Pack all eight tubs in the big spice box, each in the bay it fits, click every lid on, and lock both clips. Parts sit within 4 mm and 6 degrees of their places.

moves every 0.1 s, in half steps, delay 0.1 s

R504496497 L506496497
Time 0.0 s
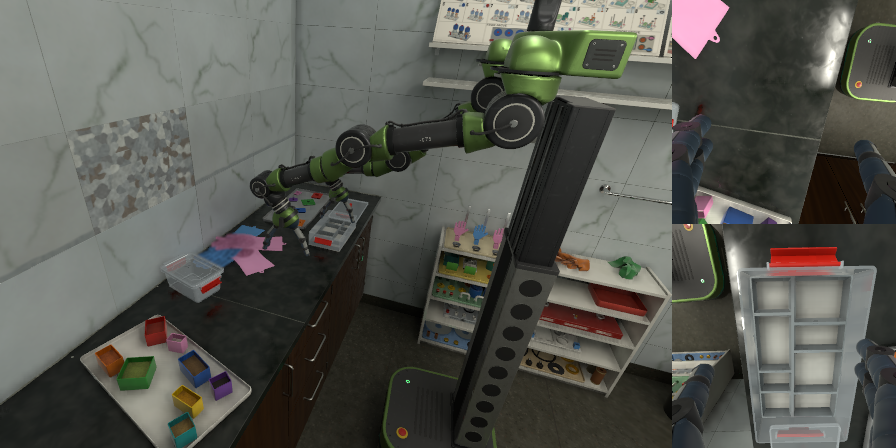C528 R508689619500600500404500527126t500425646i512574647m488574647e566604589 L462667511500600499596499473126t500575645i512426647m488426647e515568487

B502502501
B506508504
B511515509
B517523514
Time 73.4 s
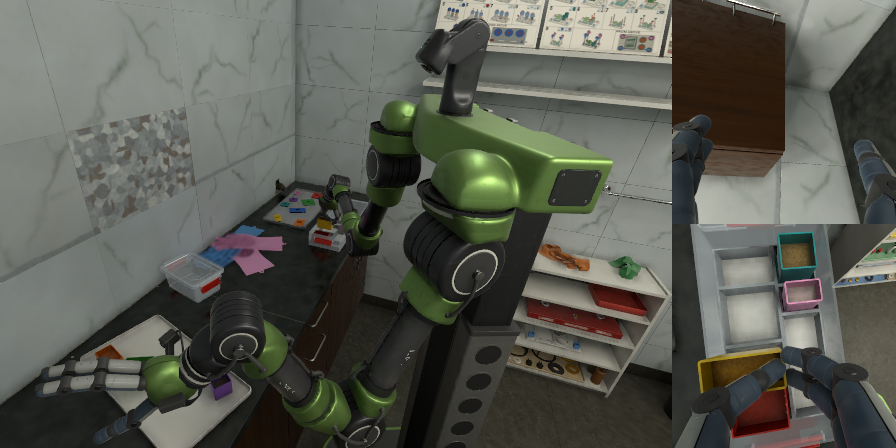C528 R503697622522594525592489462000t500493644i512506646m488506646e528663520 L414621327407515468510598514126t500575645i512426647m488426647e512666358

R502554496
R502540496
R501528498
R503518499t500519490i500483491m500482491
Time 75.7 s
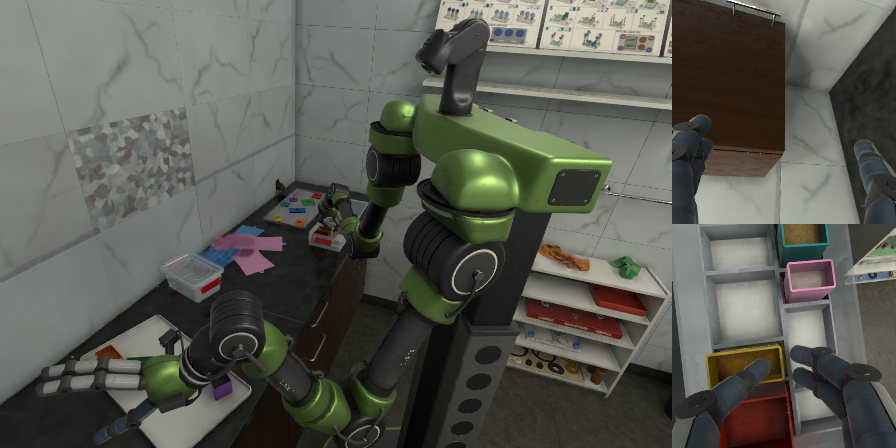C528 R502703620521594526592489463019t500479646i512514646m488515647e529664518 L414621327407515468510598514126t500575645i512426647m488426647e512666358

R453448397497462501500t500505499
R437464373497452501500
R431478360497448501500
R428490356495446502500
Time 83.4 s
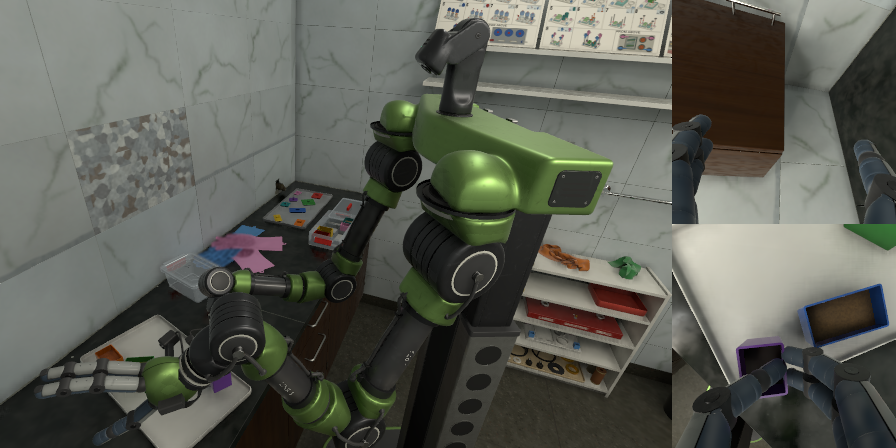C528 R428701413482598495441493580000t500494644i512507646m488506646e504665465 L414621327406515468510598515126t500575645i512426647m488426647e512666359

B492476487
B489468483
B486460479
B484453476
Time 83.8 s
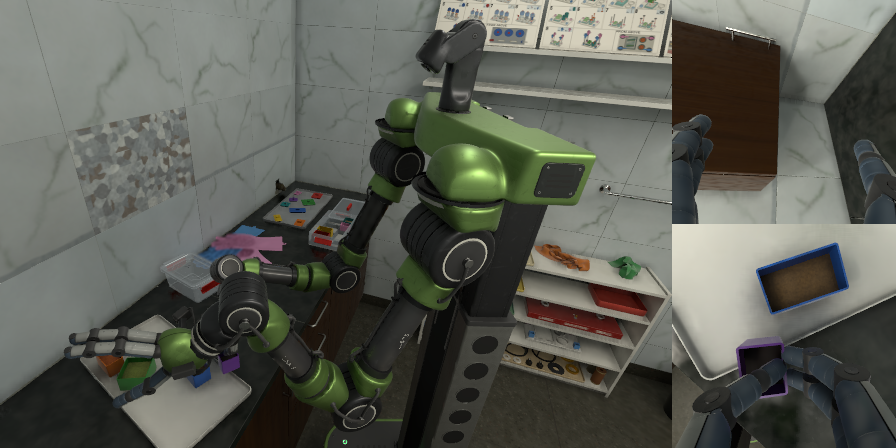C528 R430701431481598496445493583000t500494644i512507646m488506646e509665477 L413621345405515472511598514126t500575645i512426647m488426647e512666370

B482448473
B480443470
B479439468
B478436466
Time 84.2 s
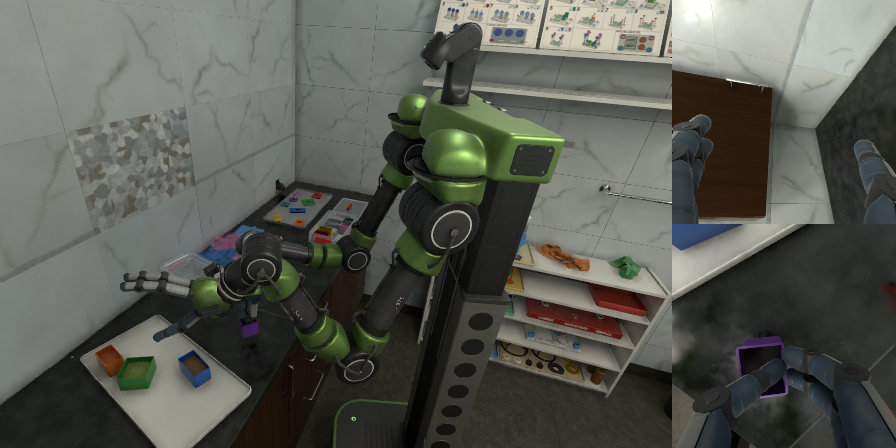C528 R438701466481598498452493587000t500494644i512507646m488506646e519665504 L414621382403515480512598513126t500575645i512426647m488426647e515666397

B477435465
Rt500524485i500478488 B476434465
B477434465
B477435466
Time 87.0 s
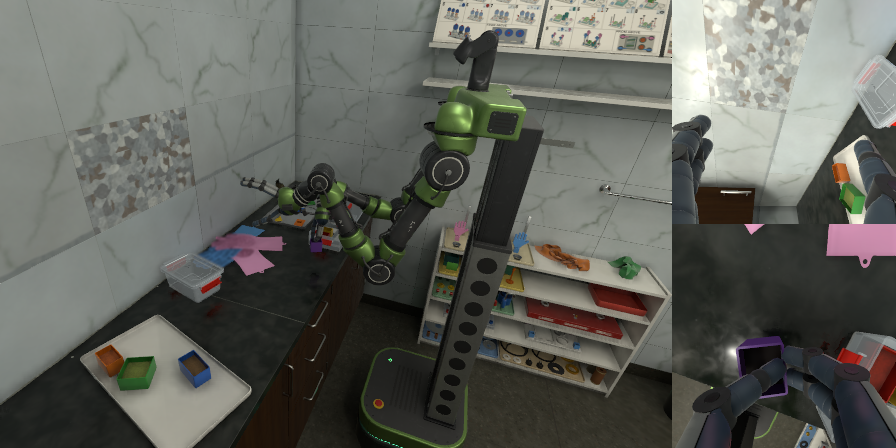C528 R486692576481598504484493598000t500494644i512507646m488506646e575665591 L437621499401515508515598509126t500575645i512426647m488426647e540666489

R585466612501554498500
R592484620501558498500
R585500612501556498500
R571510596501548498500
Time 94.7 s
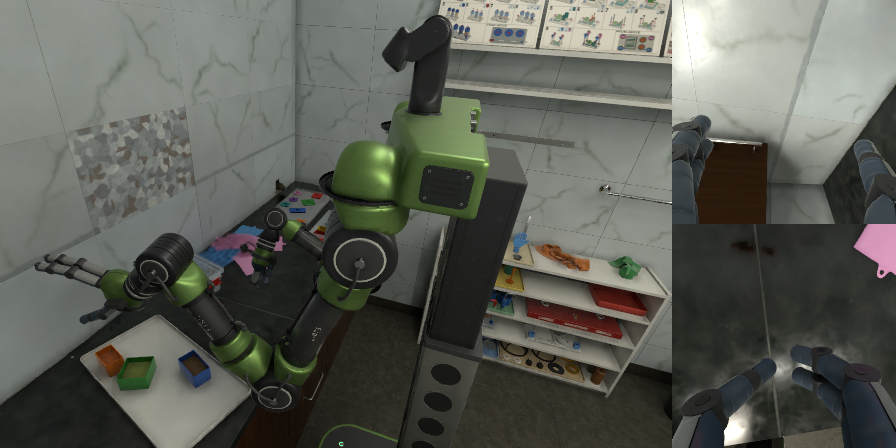C528 R441693495487598515534490594013t500484646i512515647m488514647e532671485 L371621386401515507515598509126t500575645i512426647m488426647e474666379

B501507500
hold
hold
R498492495500502500500
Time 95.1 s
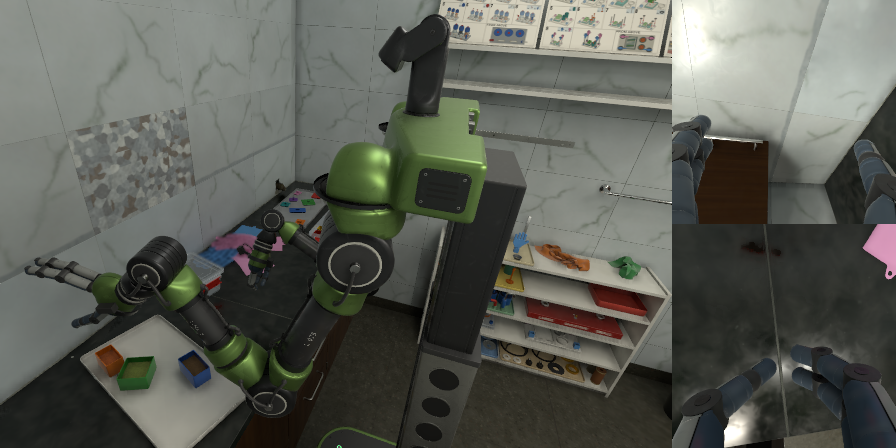C528 R440693493487598515534490594013t500484646i512515647m488514647e529671481 L370621384401515507515598509126t500575645i512426647m488426647e472666376

R490486481501504498500
R476482455502508496500
R466482429504510493500
R451486403507516490500
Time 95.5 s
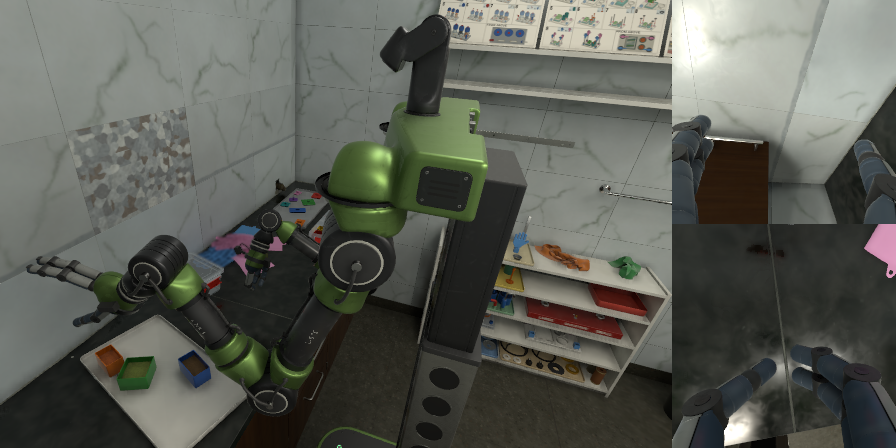C528 R437691489489598516536489592013t500484646i512515647m488514647e528671481 L370621384401515507515598509126t500575645i512426647m488426647e472666376

R441490382508520489500m500501500
R433492368507522488500
R430494362507524488500
R427496358507524488500
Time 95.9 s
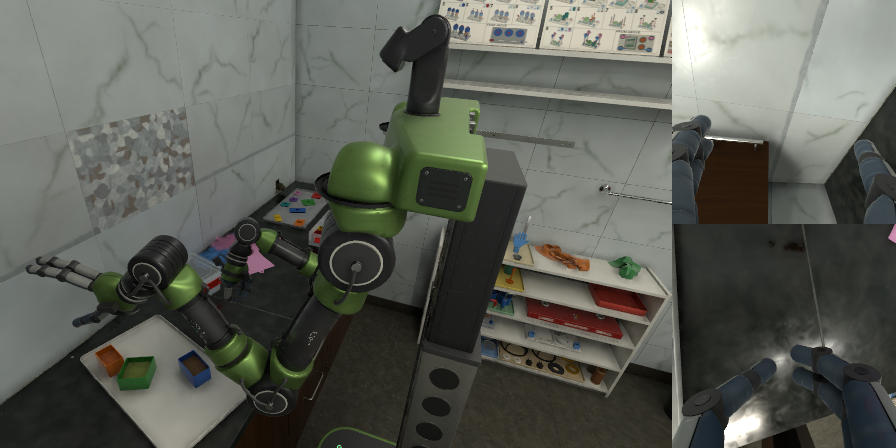C528 R427690469499598522546481587013t500484646i512515647m488515647e516668477 L370621384401515507515598509126t500575645i512426647m488426647e472666376

R427498358505524487500t500499500i500501500
R429502359505522487500
R430506362505522487500
R432518365505522487500
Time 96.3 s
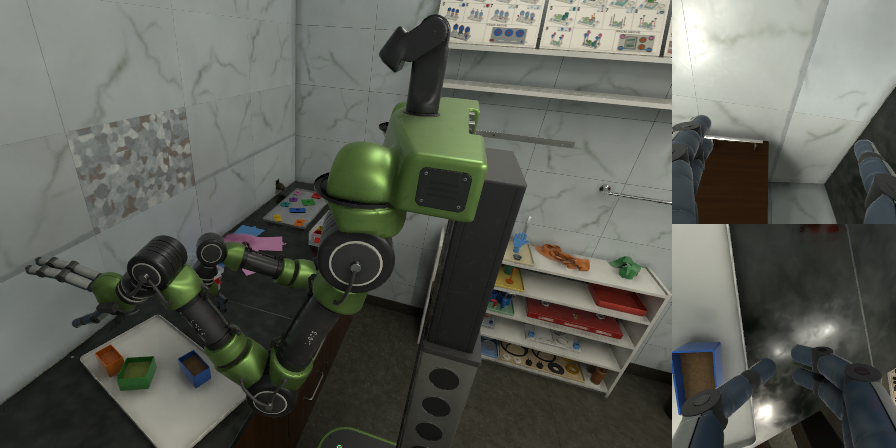C528 R414690444511596525556473579015t500484646i512515647m488515647e500661467 L370621384401515507515598509126t500575645i512426647m488426647e472666376

R436530374502520488500
R450546400500516491500
R463554430501512494500
R480552462
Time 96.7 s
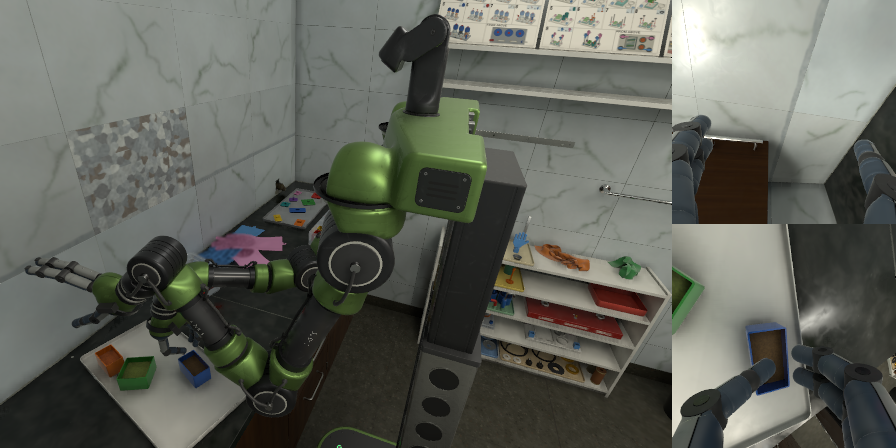C528 R404696423522594526562466571015t500483646i512515647m488515647e484648454 L370621384401515507515598509126t500575645i512426647m488426647e472666376

R491540484
R499524497
hold
hold
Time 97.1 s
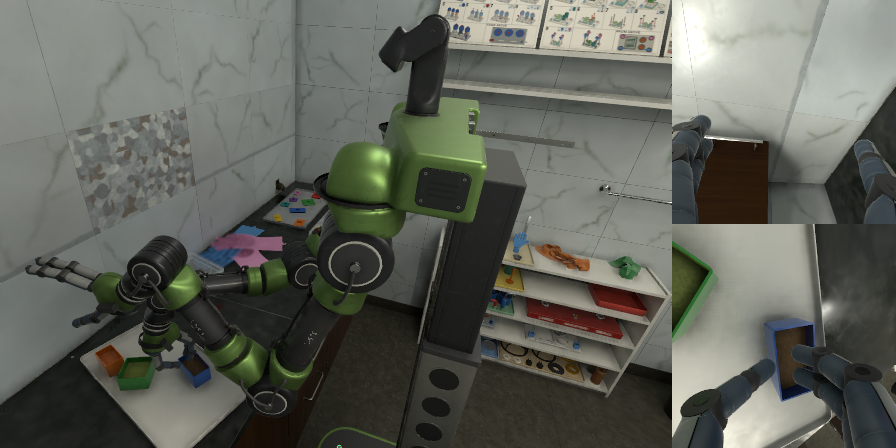C528 R402702420523594526563465570015t500483646i512515647m488515647e480643451 L370621384401515507515598509126t500575645i512426647m488426647e472666376

hold
hold
R502510501
R500522500497502501500
R500532500
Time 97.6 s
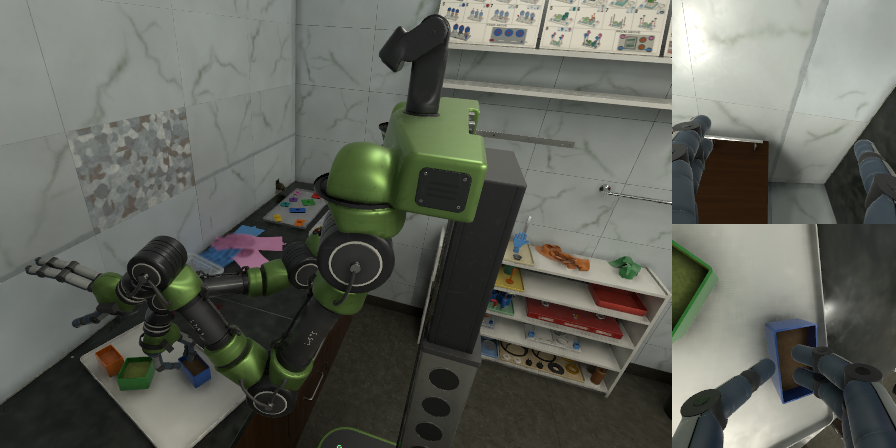C528 R402704420523594526563466570015t500483646i512515647m488515647e481643451 L370621384401515507515598509126t500575645i512426647m488426647e472666376

R502530501
R502522501500500500500
hold
hold
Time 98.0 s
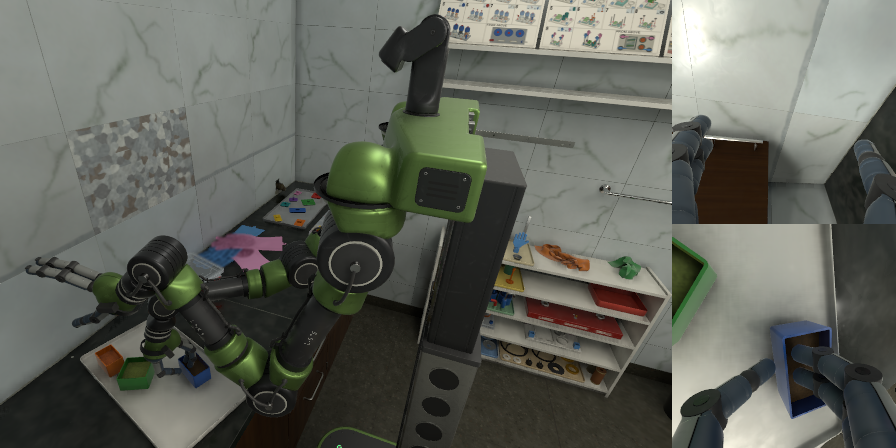C528 R401709420523594525564466569015t500483646i512515647m488515647e480642451 L370621384401515507515598509126t500575645i512426647m488426647e472666376

Rt500505500i500495500m500496500
Rt500506500i500494500m500495500
R504498502m500495500
Rt500506500i500494500m500495500
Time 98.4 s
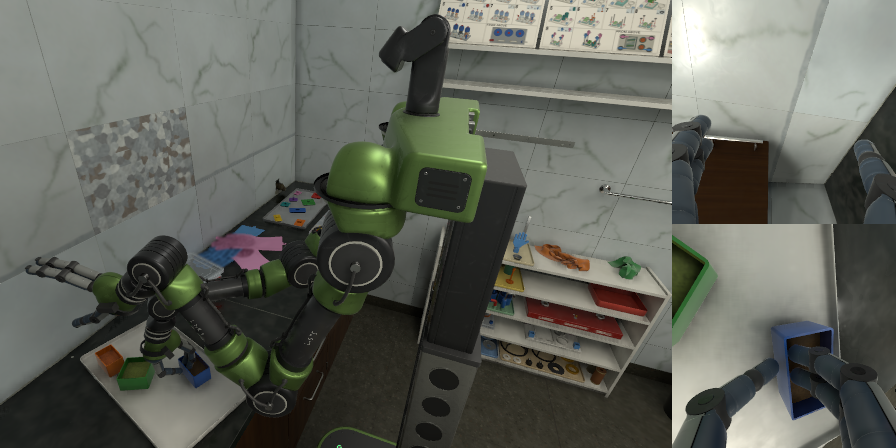C528 R401709420523594525563466569007t500488646i512512647m488512647e480642451 L370621384401515507515598509126t500575645i512426647m488426647e472666376

Rt500506500i500494500m500495500
Ri500494500m500495500
Rt500505497i500495497m500496498
Rt500516491i500487493m500488494
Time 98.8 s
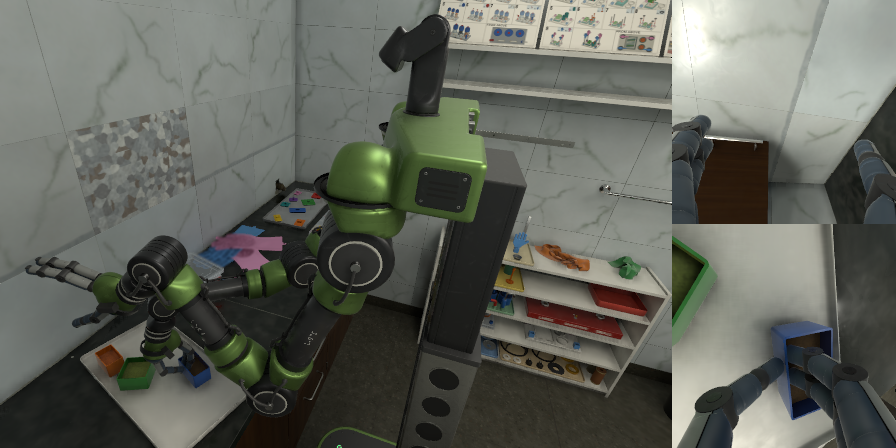C528 R401709420523594525563466569000t500491646i512508648m488509647e480642451 L370621384401515507515598509126t500575645i512426647m488426647e472666376

Rt500526483i500479488m500480489
Rt500528482i500477487m500478488
hold
Rm500478488
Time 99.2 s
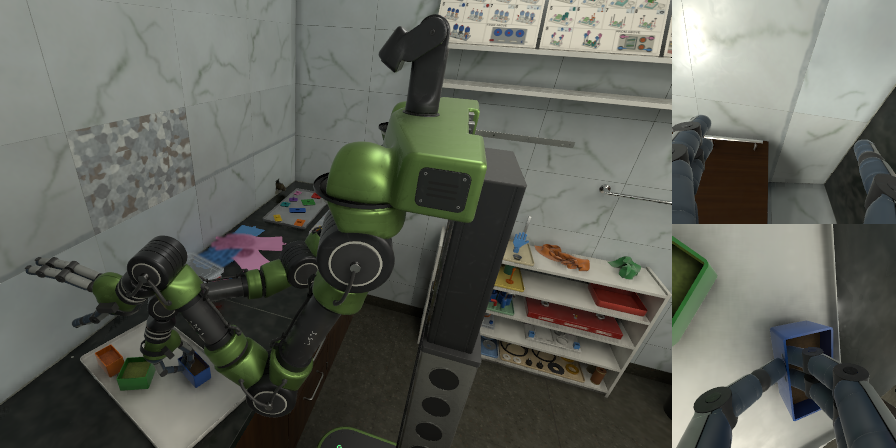C528 R401709420523594525563466569000t500494644i512507646m488507646e480642451 L370621384401515507515598509126t500575645i512426647m488426647e472666376

Rt500526484
hold
R504496502
R504486502
R504470502
R504444502
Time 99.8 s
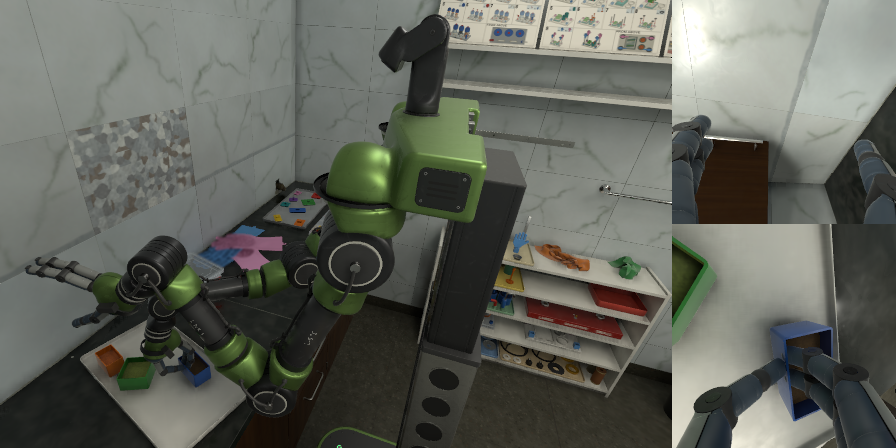C528 R402708420523594525563466570000t500494644i512507646m488507646e480643451 L370621384401515507515598509126t500575645i512426647m488426647e472666376

R507420508500502500500
R519410533500506500500
R534412564500510500500
R553432599501516498500
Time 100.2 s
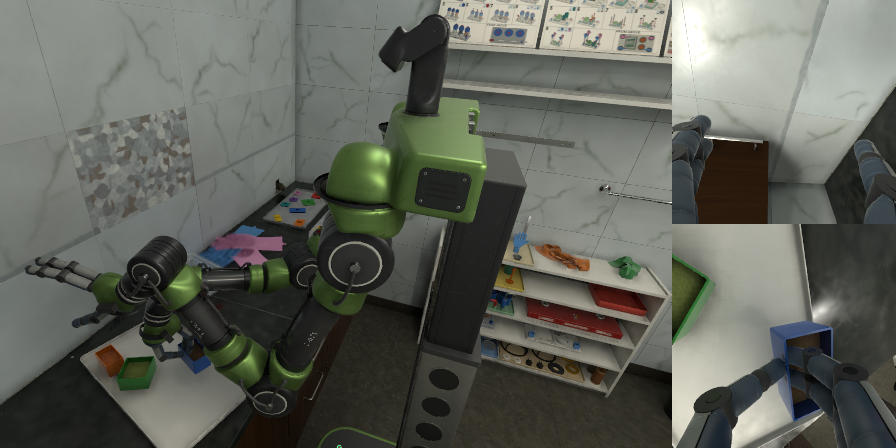C528 R403695422523594524565467568000t500494644i512507646m488507646e481644452 L370621384401515507515598509126t500575645i512426647m488426647e472666376

R567450623501520498500
R575472639501524498500
R578484645501524498500
R579494648501524498500
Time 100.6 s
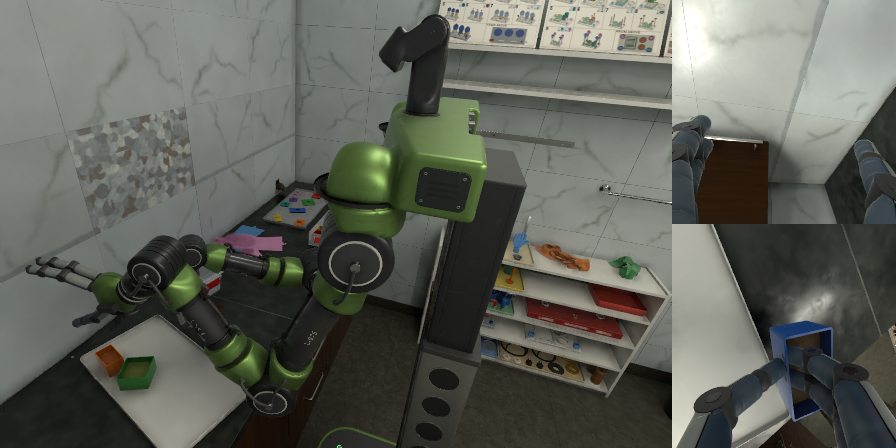C528 R414687443525595521573467560000t500494644i512507646m488507646e490654462 L370621384401515507515598509126t500575645i512426647m488426647e472666376

R579498648501524498500
R579500648502526496500
R579500648502526496500
R579500648503524499500
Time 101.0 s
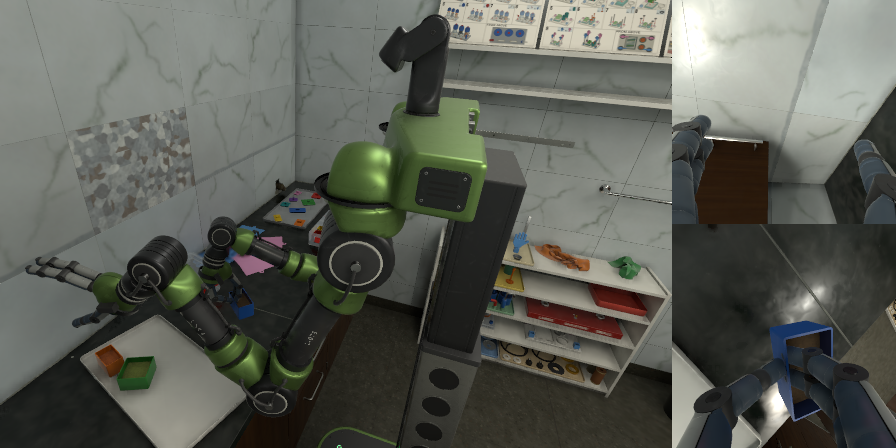C528 R427687468528594517581467549000t500494644i512507646m488507646e502663473 L370621384401515507515598509126t500575645i512426647m488426647e472666376

R581500649503524499500
R581500649503524499500
R579498648501524498500
R579500648501524498500
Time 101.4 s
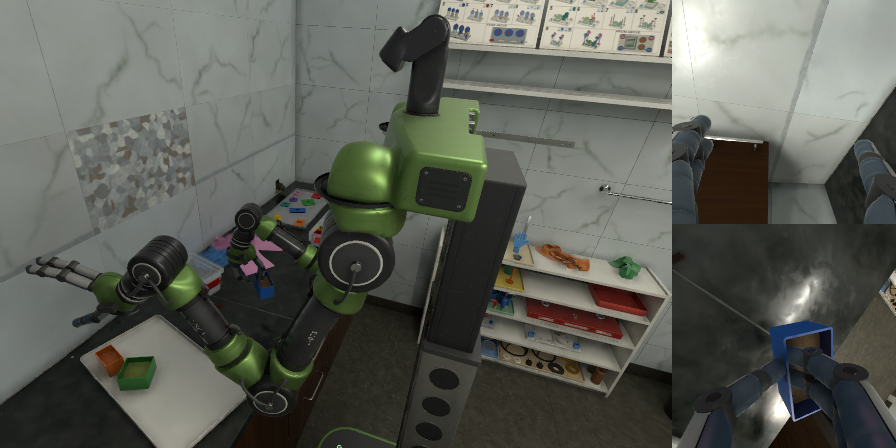C528 R440687494530594513587467537000t500494644i512507646m488507646e513667481 L370621384401515507515598509126t500575645i512426647m488426647e472666376

R579500648501524498500
R578500649501526498500t500525484i500477487m500477487
R579500648501526498500
R579500648501524498500
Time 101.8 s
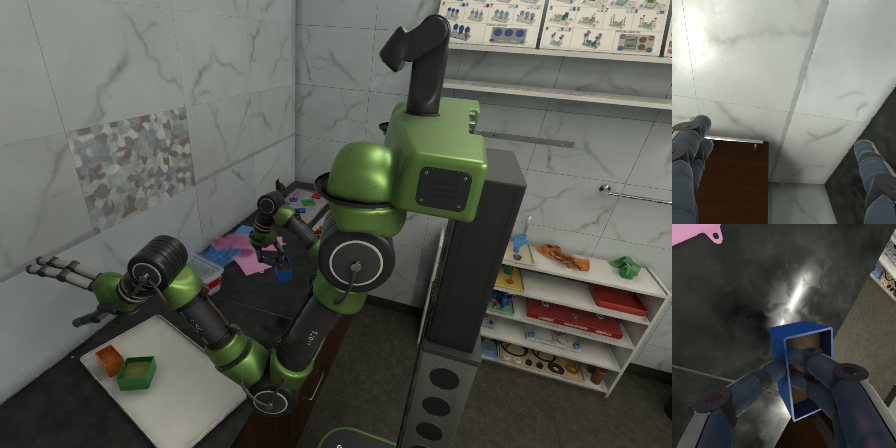C528 R453687519532594508591467523000t500494644i512507646m488507646e520669487 L370621384401515507515598509126t500575645i512426647m488426647e472666376

R579500648503524499500
R579498648503524499500
R579498648503524499500
R579500648501524498500
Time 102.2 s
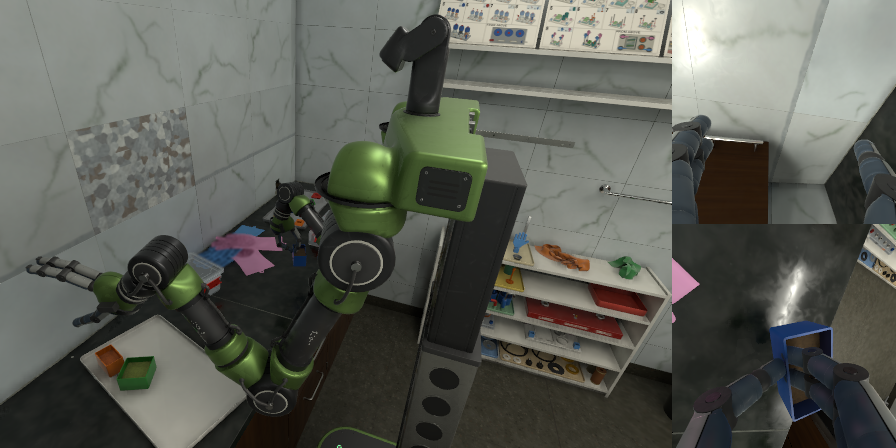C528 R466687544533594503594467510000t500494644i512507646m488507646e523669494 L370621384401515507515598509126t500575645i512426647m488426647e472666376

R578500649501524498500
R578500649501524498500
R579498648503524499500
R579498648503524499500
